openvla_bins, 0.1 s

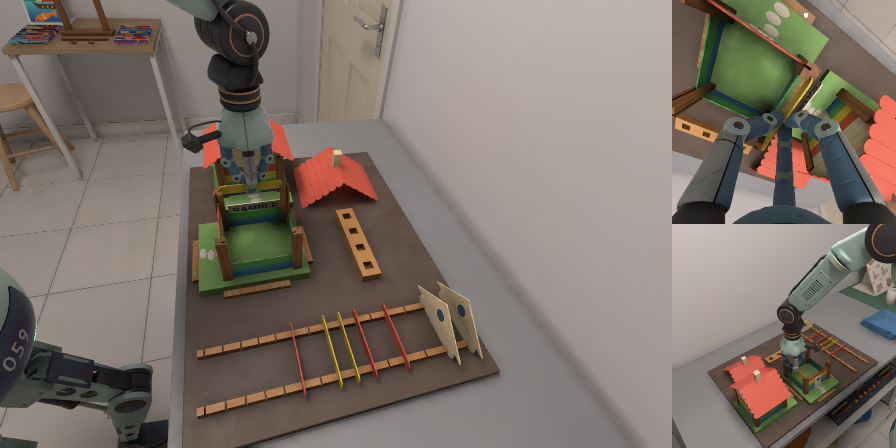R -154 -74 618, -8 72 69, -28 -68 68, 0, tips 0 -8 146, 5 4 146, -5 4 146. Base. Camera 1320, 8 -71 -70

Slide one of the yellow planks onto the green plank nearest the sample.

127 133 133 128 128 128 51 128 128 128 128 128 128 128 128 128 128 128 128
